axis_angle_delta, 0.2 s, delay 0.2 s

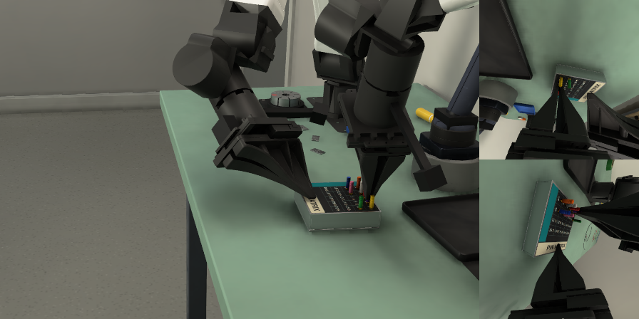R 237 82 34, -29 78 -56, -42 42 81, 0. L 168 115 45, -3 -39 -92, 100 -7 0, 4. Camera 486 815 397, -20 -90 -39, -98 20 3

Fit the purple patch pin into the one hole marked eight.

right position: 0.0 0.0 0.0; rotation: -0.37 -0.77 -0.51 0.1
left position: 0.0 0.0 1.4; rotation: -0.82 -0.57 0.00 0.3; gripper: 0.0
